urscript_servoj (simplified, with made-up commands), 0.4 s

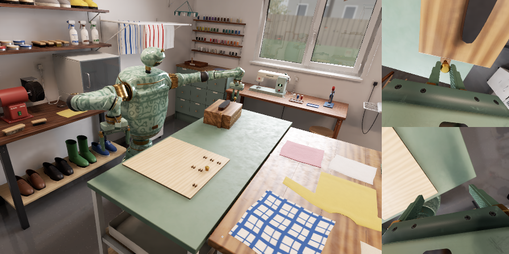R joints 128 81 -105 91 -132 129 -25, 433 -527 174, 1 0 -100, -21 -98 0, 110. L joints 101 79 -76 59 129 -130 -52, 417 673 148, 0 0 -100, -98 -21 0, 22. Torso joints 286. Base. Camera 1303 -1119 757, -54 73 -42, 78 62 7
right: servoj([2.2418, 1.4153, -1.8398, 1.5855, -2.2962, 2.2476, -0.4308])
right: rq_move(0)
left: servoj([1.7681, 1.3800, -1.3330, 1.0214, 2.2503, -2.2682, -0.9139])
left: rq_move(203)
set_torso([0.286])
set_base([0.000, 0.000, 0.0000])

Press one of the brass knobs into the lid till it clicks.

left: servoj([1.7423, 1.3861, -1.3345, 1.0292, 2.2351, -2.2260, -0.9361])
left: rq_move(222)
